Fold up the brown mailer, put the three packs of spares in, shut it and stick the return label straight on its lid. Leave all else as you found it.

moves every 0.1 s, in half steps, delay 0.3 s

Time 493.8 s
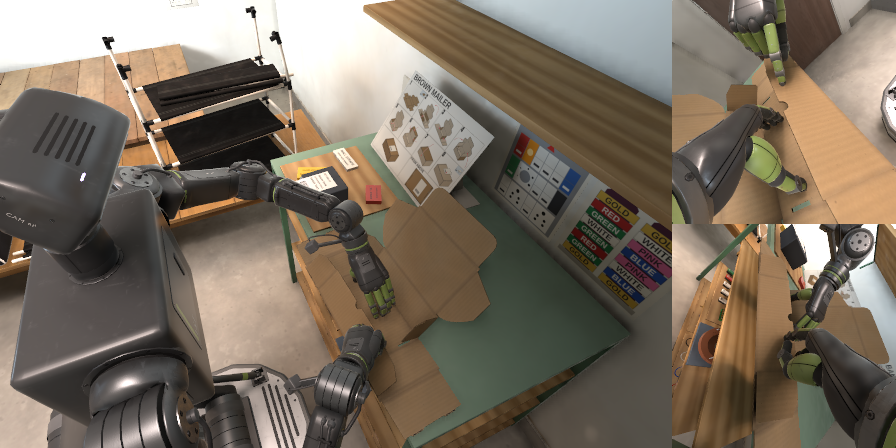C547 R517694331540591509501489599000t533578595i528612621m506540564r490538559l478538554e476681239 L518703375511599504457501590096t517509623i521395624m504392625r487393622l472396602e440657433

Lm504506502
hold
Ri499500500
Ri499499500
hold
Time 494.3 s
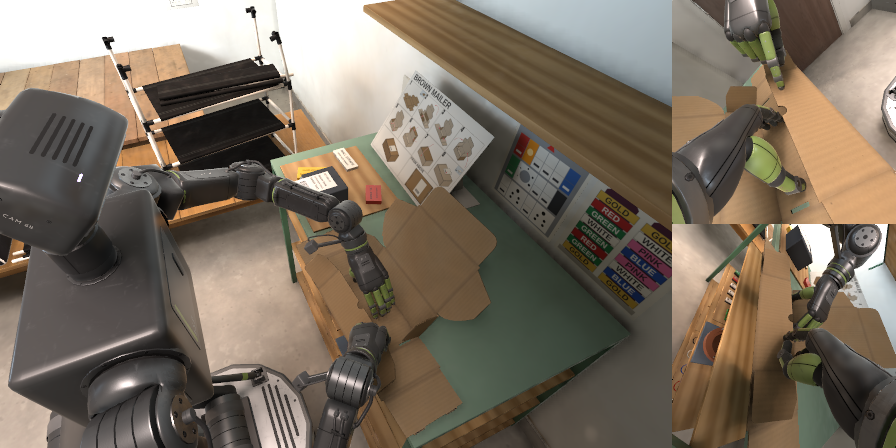C547 R519694332538592509498491600000t533578595i529612621m506540564r490538559l478538554e479680240 L517703375512599504457501590096t516509623i521395624m504393625r487393622l472396602e440657433

Ri499498500
Lm504507501
Ri499497501
hold
Lm503507502
hold
hold
Ri498496502
hold
hold
Ri498496502
Ri498495502
hold
Lm502508502
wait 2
Ri499495502
hold
Ri499494502 Lt501499500
hold
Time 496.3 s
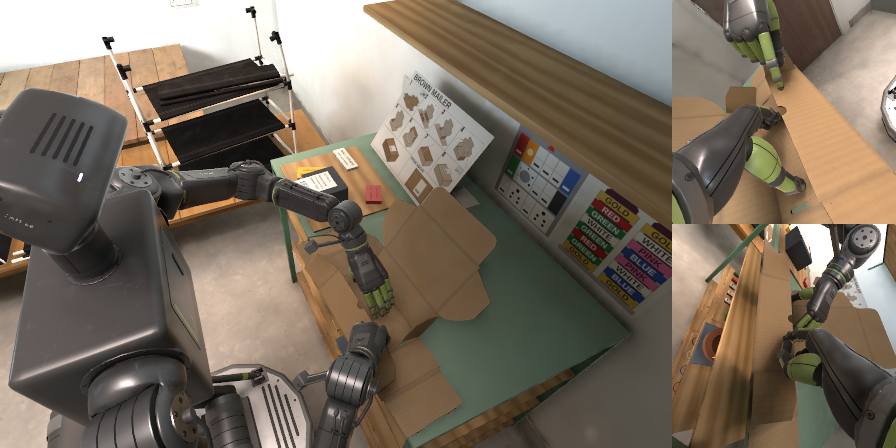C547 R519693332538592509498491600000t533578595i529610621m506540564r490538559l478538554e479680241 L517703375511599504457501590096t515509622i521395624m504393625r487393622l472396602e440657433

Ri498494502
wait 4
Lt501499501
Lm503509503
R505512497 Lm503509502
R495506490501512504500i498494503
R481496481509520509500 Lt501500500
R469492473517522512500i498493503
R460492468520520515500i499493502 Lm502508502
R458500456522514516500i500498500e425486439 Lt500499500
R458510448522508516500i500501499e418468424
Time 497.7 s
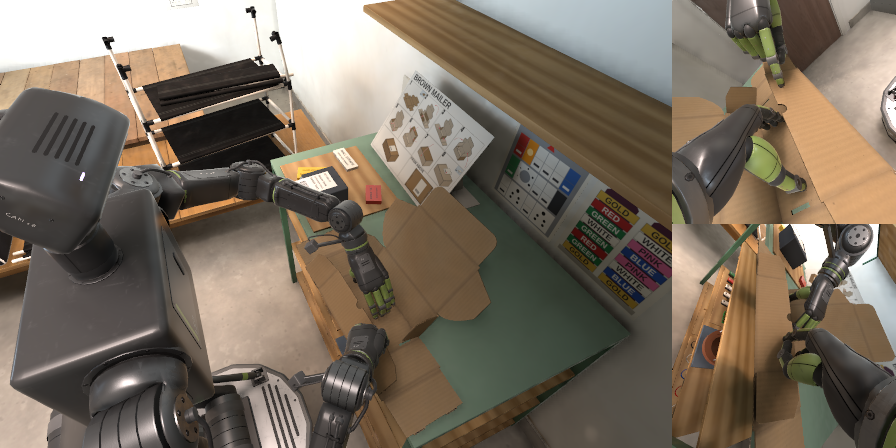C547 R516693330535593512507485599000t533578595i528607623m506540564r490538559l478538554e472681236 L517703374511599504457501590096t516509623i521395624m505394625r487393622l472396602e440657433

R461520439519502513500e423444415
R468528432513496511500i501504498e439424412 Lm501508502
R489534431508488507500i501504498e480408420 Lt500499500
R516536434503480503500i501504499e524402434
R538538435499476502500e545418458
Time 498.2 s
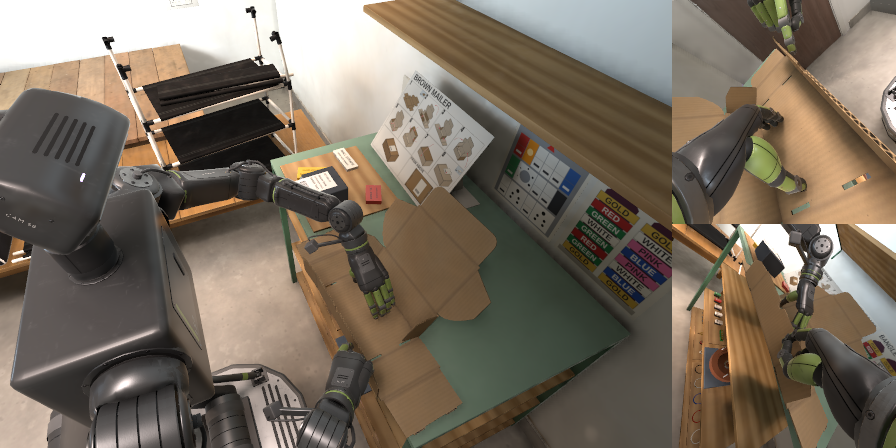C547 R506694319524593526517469594000t533578595i527605623m506540564r490538559l478538554e456674220 L517703374511599504457502590096t516509623i521395624m505394625r487393622l472396602e440657433

R550536439497474501500e537460485
R536522461497480501500e519494500
R513506487e508502503 Lm502507502
Re503498499
R497498501500500500500
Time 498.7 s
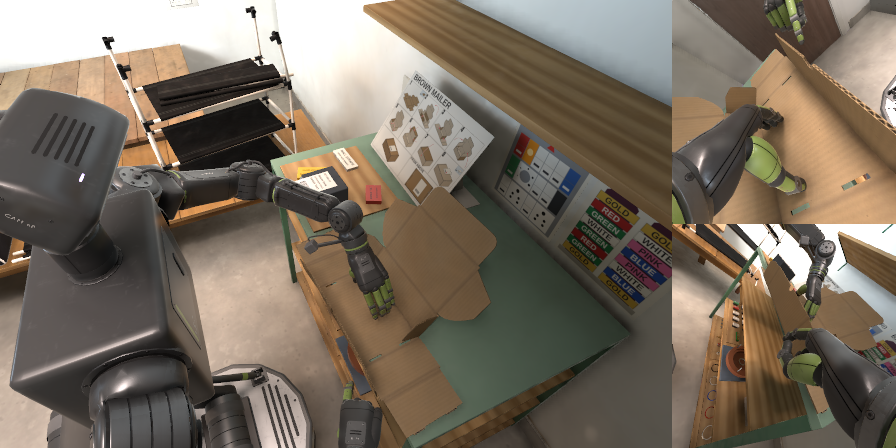C547 R511704301516593532502467594000t533578595i529610622m506540564r490538559l478538554e459654206 L517703374511599504457501590096t516509623i521395624m504394625r487393622l472396602e440657433

Lt500499500
hold
Lt499499500
hold
R499498504
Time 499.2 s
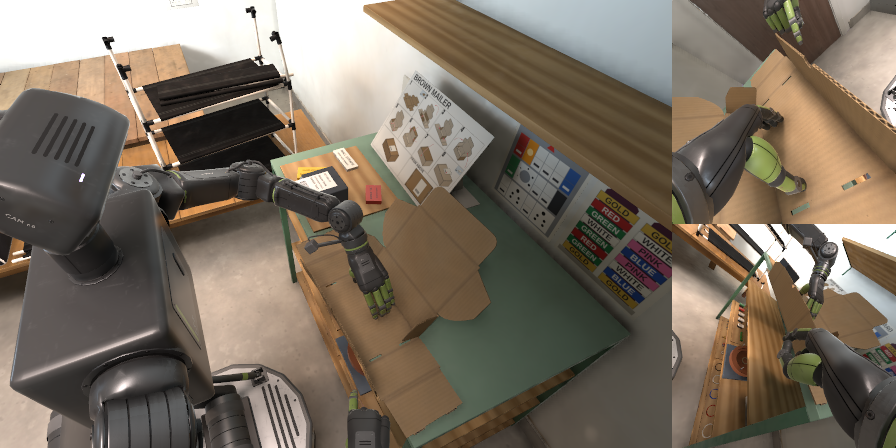C547 R512705299514593533498467594000t533578595i529610622m506540564r490538559l478538554e460654206 L517703374511599504457502590096t516509622i521395624m504394625r487393622l472396602e440657433

R498498506 Lm502506501
hold
hold
hold
Lm502506502
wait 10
Lm502506503
hold
hold
Lt500503501
Lt500504501
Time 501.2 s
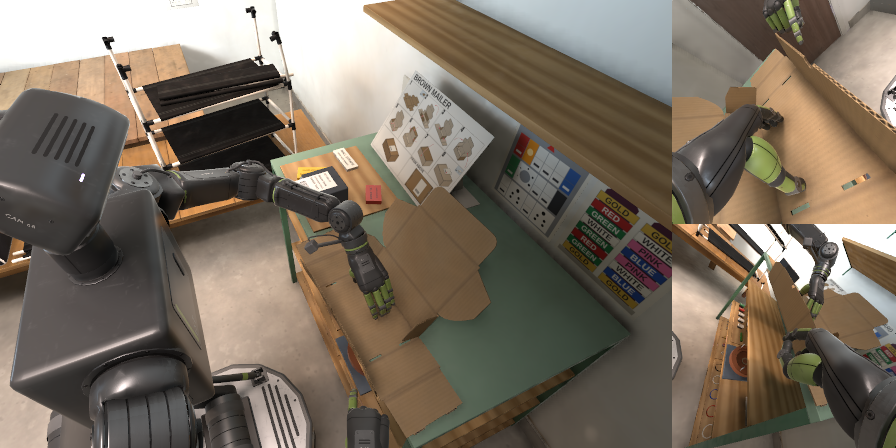C547 R512704300514593533498467594000t533578595i529610622m506540564r490538559l478538554e460654206 L517703374511599504457501590096t515508622i521395624m504394625r487393622l472396602e440657433

hold
Lt500502499m502505501
hold
hold
hold
L492516504
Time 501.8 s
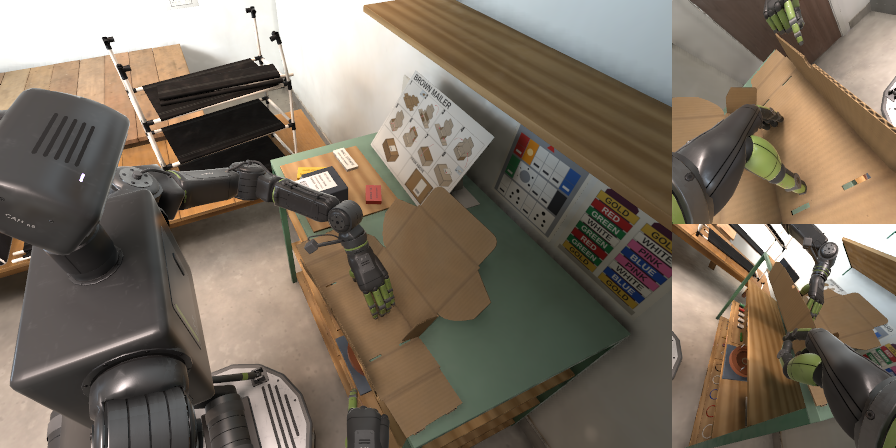C547 R512704300514593533498467594000t533578595i529610622m506540564r490538559l478538554e460654206 L517703374512599503457502590096t515512623i521395624m504394626r487393622l472396602e440657433

hold
R509498505
R532496511496498505500
R556494516495496509500
R567492520494496511500 Lm502505501
R561492526493498515500
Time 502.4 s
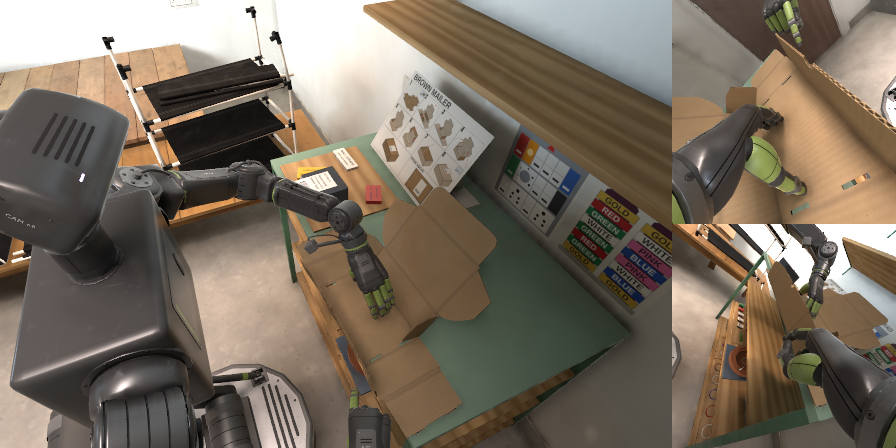C547 R515704301513594532498468595000t533578595i529610622m506540564r490538559l478538554e463655208 L517703374512599504457502590096t515513622i521395624m504394625r487393622l472396602e440657433

R549488537490502524500 Lt500499501
R537484548488506530500i499501499
R522482556487506534500
R506484557485506533500
R493486559483504532500 Lt501500500m502505502
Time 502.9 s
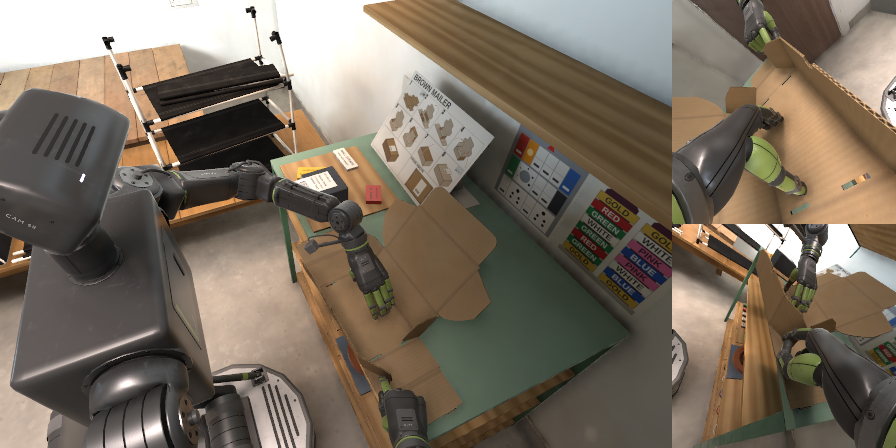C547 R528702309495597524503476597000t533578595i529608622m506540564r490538559l478538554e481662221 L517703374511599504457502590096t515513623i521395624m504394625r487393622l472396602e440657433

R482488559482502530500
R475488557482496522500
R470492551484486511500i500503499
R472496539491476497500
R479498527498470487500 Lm501505503
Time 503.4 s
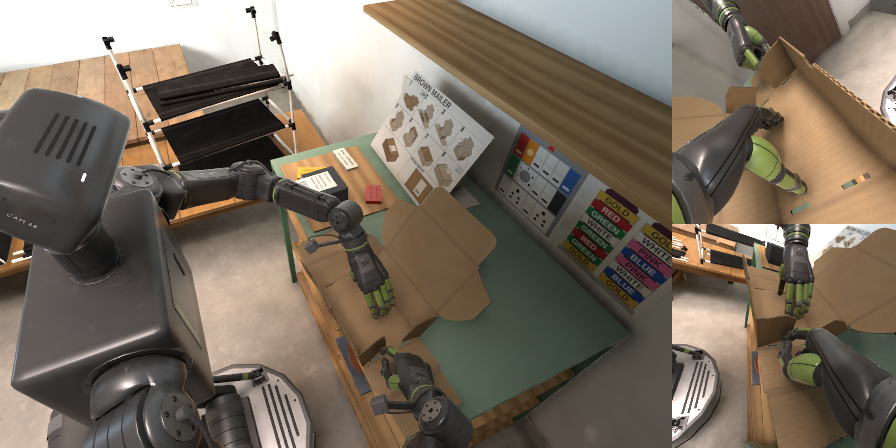C547 R526699322469595511510492599000t533578595i528609621m506540564r490538559l478538554e492666234 L517703374511599504457501590096t515512623i521395624m504393625r487393622l472396602e440657433

R482500517502468482500
R485500512503472484500i501501500
R492500506503482491500 Lm501506502
hold
Ri501500500
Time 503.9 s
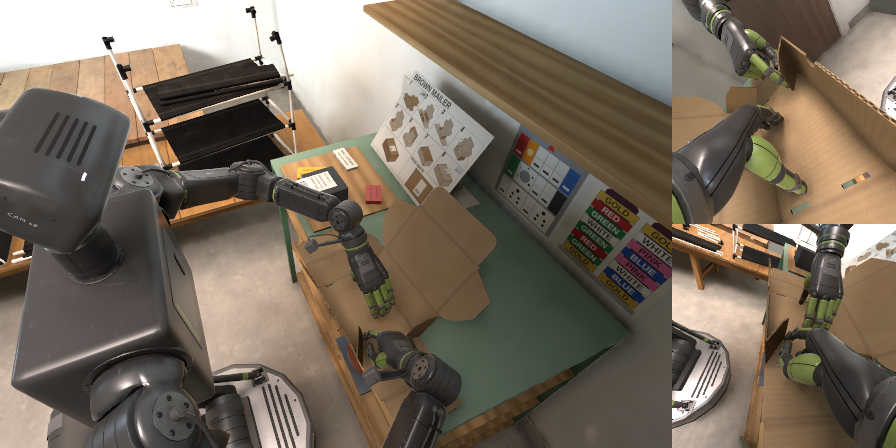C547 R520699329475597499486498599000t533578595i528611621m506540564r490538559l478538554e499667244 L517703375511599503457502590096t515512623i521395624m504393626r487393622l472396602e440657433

Lt500500499
Ri501499500
Lt500499499
R498500499 Lt500499500m501506501
Ri501499500 Lt500499501
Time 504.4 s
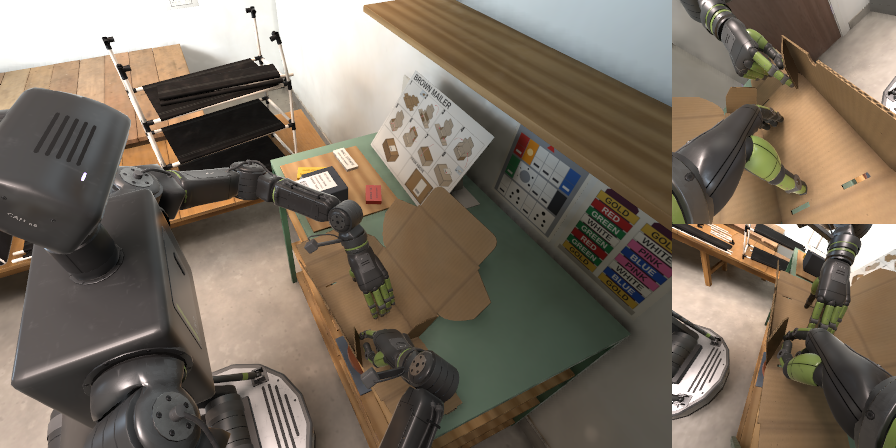C547 R520699330478598499481497598000t533578595i529611621m506540564r490538559l478538554e499667245 L517703375511599503458502591096t515512623i521395624m504393626r487393622l472396602e440657433

hold
R498498499i501499501
Ri500499501
R498498499 Lt500501500
hold
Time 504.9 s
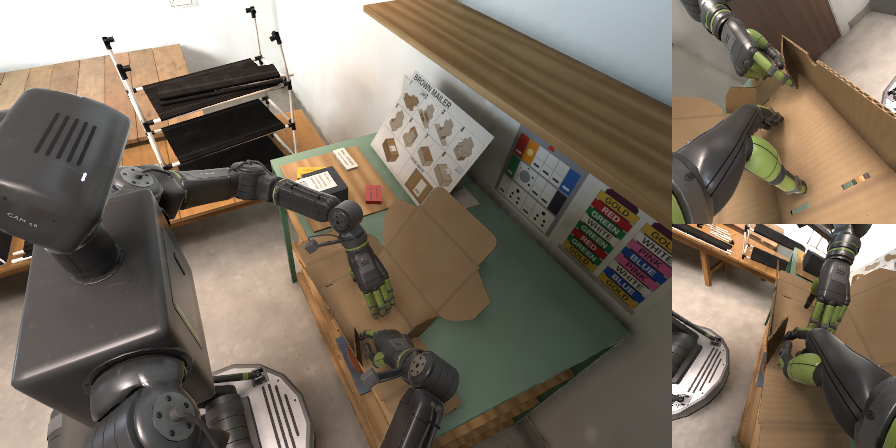C547 R520699329478598499481497598000t533578595i529610621m506540564r490538559l478538554e499667245 L517703374511599503457502590096t515511623i521395624m504394625r487393622l472396602e440657433

hold
Lt500501499
hold
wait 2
R522472503500504500500i500499500 Lt500499500
R547448503502510501500 Lt500498501
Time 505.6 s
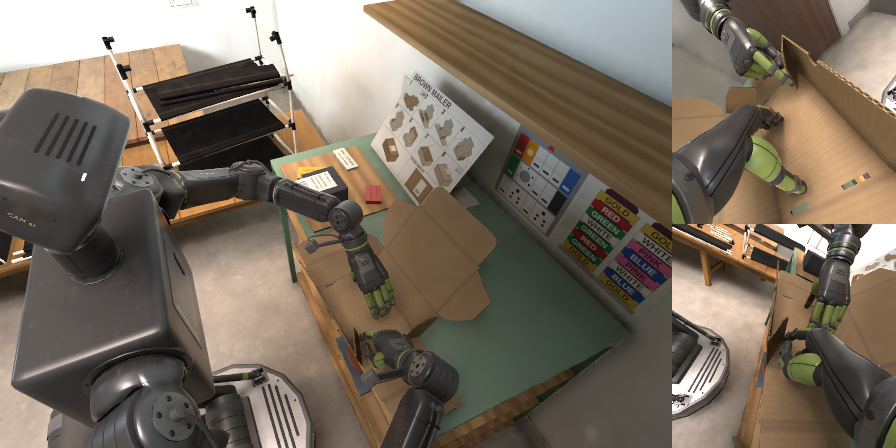C547 R520699329478598499481497598000t533578595i529610622m506540564r490538559l478538554e499667245 L517703374511599503457502591096t515512623i521395624m504394625r487393622l472396602e440657433

R557438494512512508500 Lt501497501
R549446478520510515500i500501500 Lt501496501
R531464464523512520500 Lt501496501m501506502
R508482456524514523500i500501500 Lt501496501
R497492453523514525500
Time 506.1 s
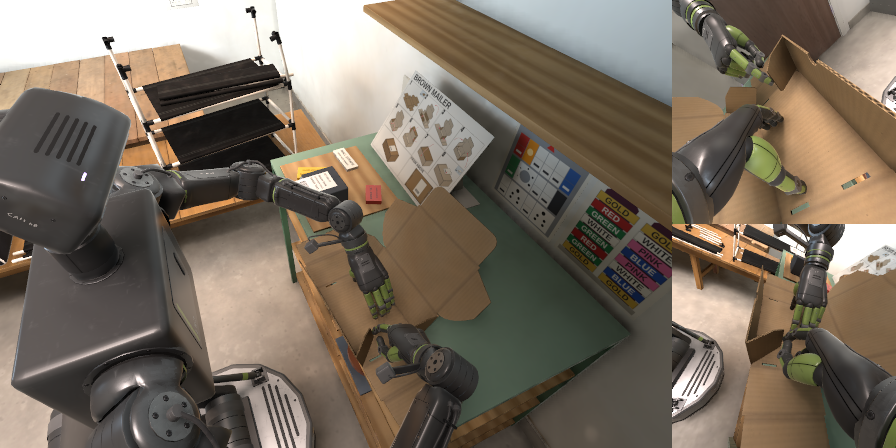C547 R528691329475597504486493599000t533578595i529609622m506540564r490538559l478538554e502664247 L517703374511599503458502591096t515511623i521395624m504393625r487393622l472396602e440657433

R492496453523514527500 Lt501498501m501506503
R483504456521516526500 Lt501498500
R472516457521518526500
R458530456519518525500 Lm501506502
R449542458519518525500 Lt500498501
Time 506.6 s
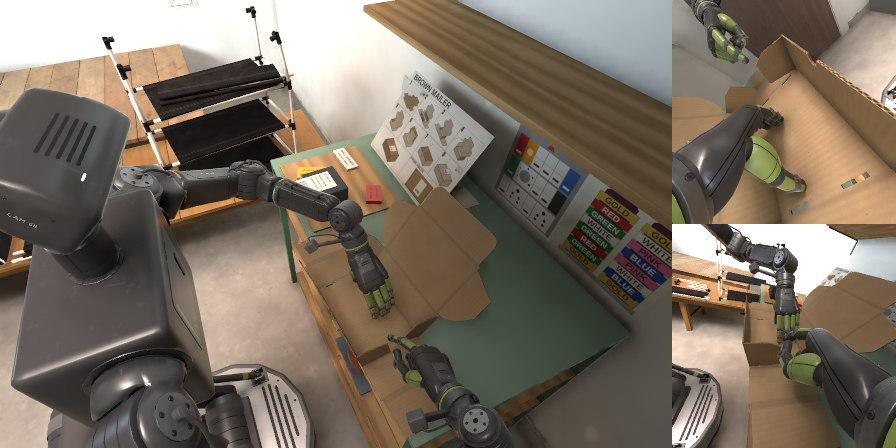C547 R530685318456584531504468595000t533578595i529610622m506540564r490538559l478538554e493666235 L517703375511599504458502591096t515509623i521395624m504393625r487393622l472396602e440657433

R444544460520520523500e422514455 Lt500498501
R444544465520522523500
R447544470515524520500 Lm501506501
R453542476511528516500
R459540484508532515500
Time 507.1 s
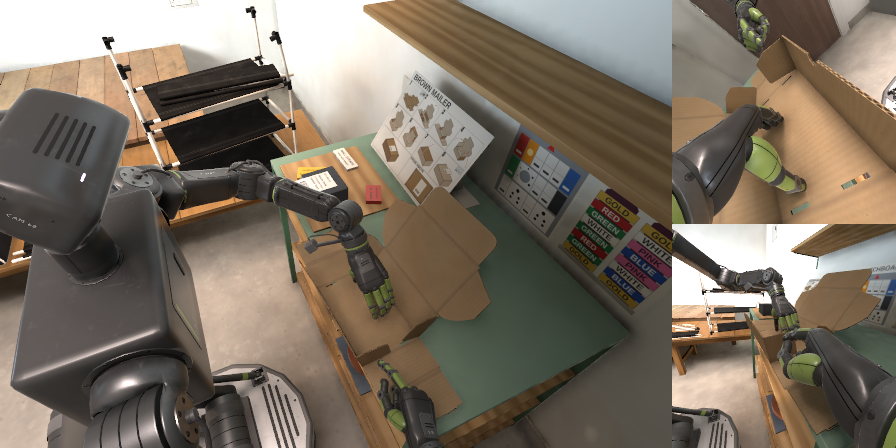C547 R520692308447568551527456586000t533578595i529610622m506540564r490538559l478538554e478670225 L517703374511599503457502591096t516509623i521395624m504394626r487393622l472396602e440657433

R461538489506534513500 Lt500499500
R463536490504534512500
R467536491504534512500
R476536496503534511500 Lt501499500
R485534499501534511500 Lm502506502
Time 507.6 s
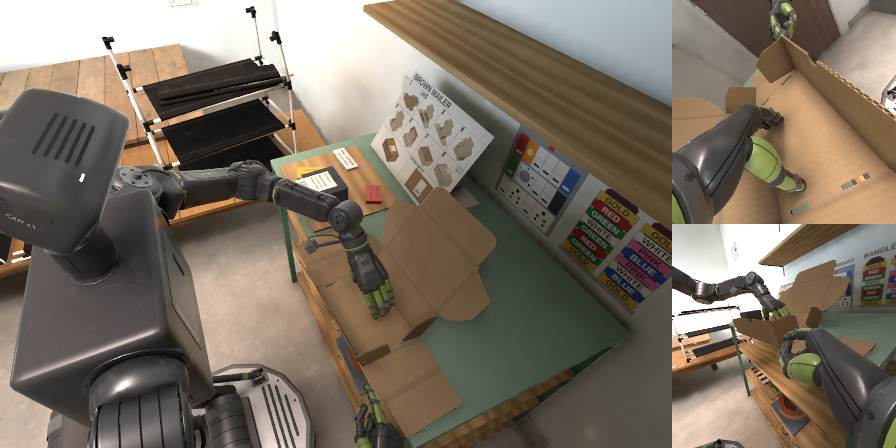C547 R508703303454553571555454569000t533578595i529610622m506540564r490538559l478538554e455673219 L517703374511599504457501591096t515509623i521395624m504394625r487393622l472396602e440657433

R493534502499534510500e443506513
R501532504497534509500 Lt501499501
R511528510495532509500
R518520515495528509500
R513510511496518505500 Lt501499500
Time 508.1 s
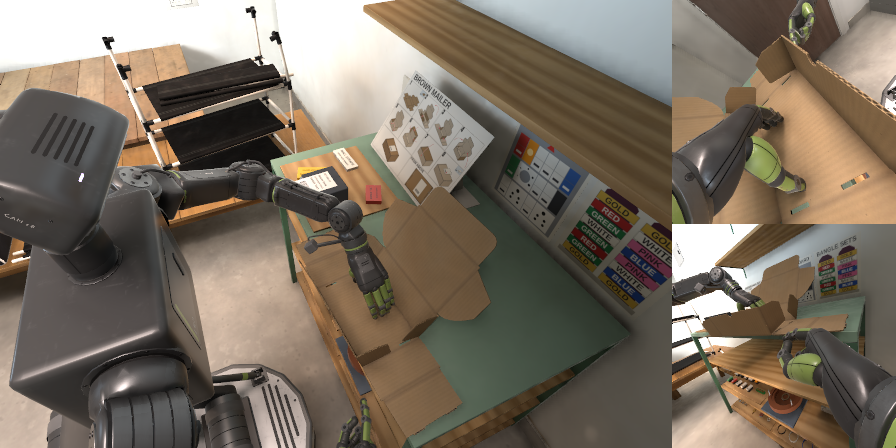C547 R504714302476548585580461545000t533578595i529610622m506540564r490538559l478538554e433675221 L517703374511599504457501590096t515509623i521395624m503393625r487393622l472396602e440657433

Lt501500499
R502500501
Lm503507502
Lt501498501
hold
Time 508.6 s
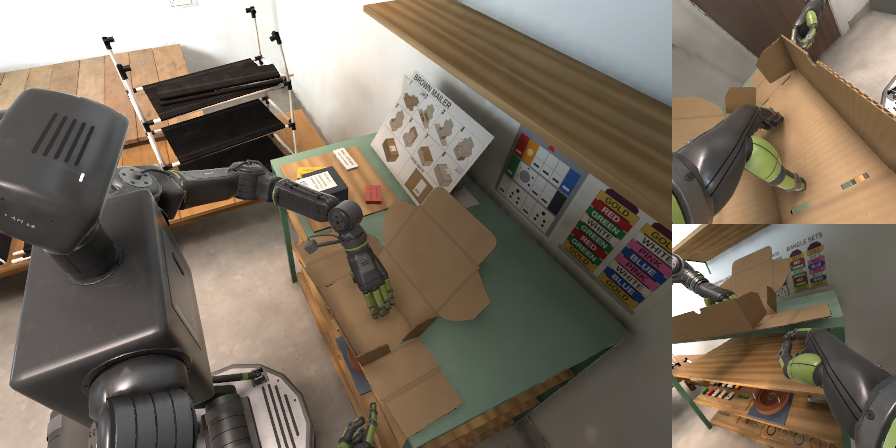C547 R507717304489549586589466531000t533578595i529610622m506540564r490538559l478538554e429677224 L517703374511599504457501590096t515508623i521395624m503393625r487393622l472396602e440657433

Lt501498501
R508498507
R526498517497504501500
R533484521495506503500
R525456515496502501500 Lt501499500
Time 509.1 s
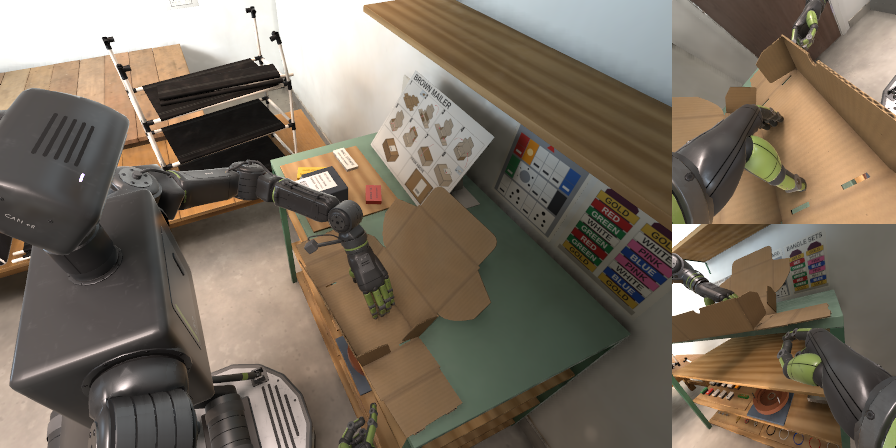C547 R508718304489549586589466531000t533578595i529610622m506540564r490538559l478538554e430677224 L517703374511599504457501590096t516508623i521395624m504393625r487393622l472396602e440657433

R518438504496494499500e540464456 Lm502507501
R523434501496484494500i500501499e559460454
R532434504495476490500e576464462
R538436506493472489500
R533438509491468491500
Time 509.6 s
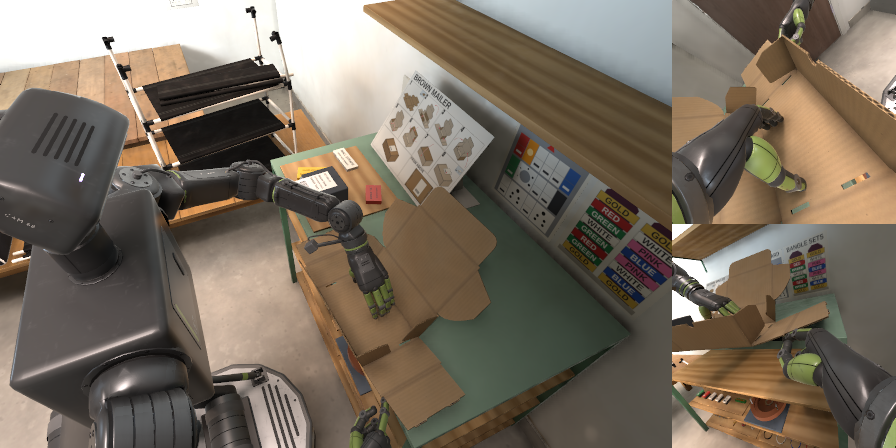C547 R513709306487552584588467533000t533578595i528608622m506540564r490538559l478538554e437673219 L517703374511599504457501590096t516508623i521395624m504393625r487393622l472396602e440657433

R526442511489466490500i502502499 Lm502507502
R521442513488464492500i502503499
R518444516486464491500
R516448520487464489500
R514456528487466489500i502502499 Lm502507503
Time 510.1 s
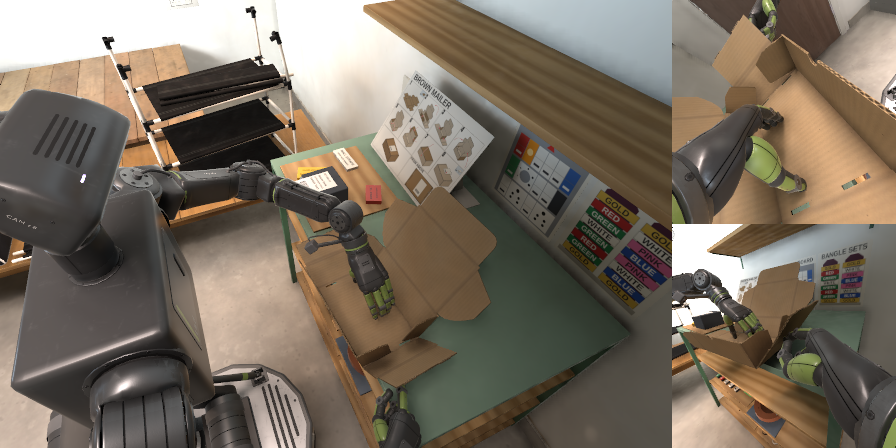C547 R521693308470561574572463559000t533578595i528609621m506540564r490538559l478538554e459663212 L517703374511599504457501590096t516509623i521395624m504394625r487393622l472396602e440657433

R511460535485466487500 Lt500498501
R507462542485466487500i502501500
R504468550485468489500
R499480559484472492500 Lt500499500
R496494562481474494500i500501499
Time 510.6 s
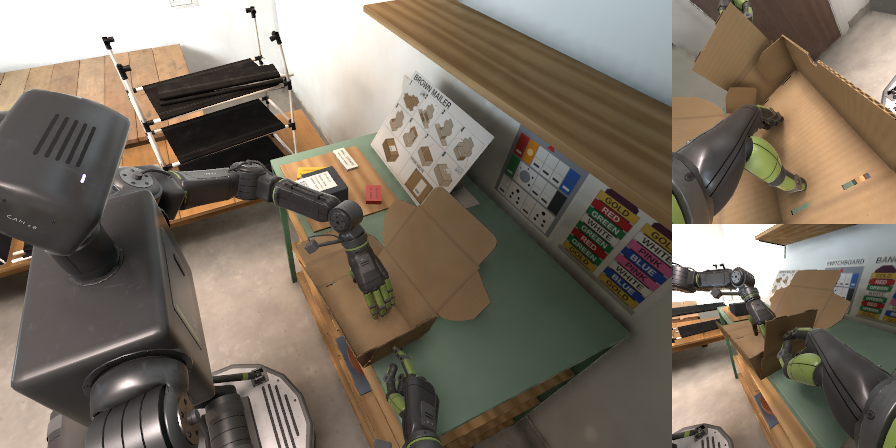C547 R523680315456574550542468585000t533578595i530611621m506540564r490538559l478538554e483658219 L517703374511599504457501590096t516508624i521395624m504394626r487393622l472396602e440657433

R493510559479478493500
R492526548476484490500i499501499
R493542534474488489500 Lt499500500
R496540518480494491500i497500500 Lm502507501
R497524508489498496500i497500501
